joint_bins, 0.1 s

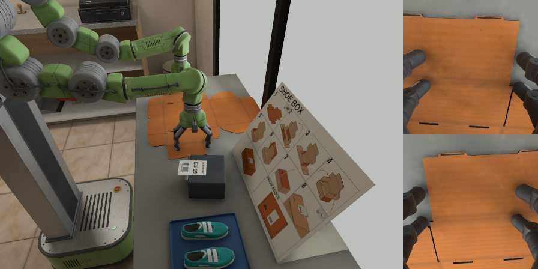R joints 0 7 62 22 141 114 -36, 564 -203 17, -5 -2 -100, -100 3 5, 93, tips 18 -55 146, 18 55 147, -18 55 147, -18 -59 146. L joints 1 15 34 51 133 129 -48, 570 208 17, -5 2 -100, 100 -1 -5, 94, tips 18 55 146, 18 -55 147, -18 -55 147, -18 58 146. Torso joints 712. Base. Camera 483 -938 658, 12 77 -63, 98 -18 -2

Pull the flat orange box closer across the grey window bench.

128 119 135 132 127 130 127 189 128 128 128 128 128 128 128 128 128 128 128 128 128 119 133 134 125 132 125 190 128 128 128 128 128 128 128 128 128 128 127 128 128 128 128 128
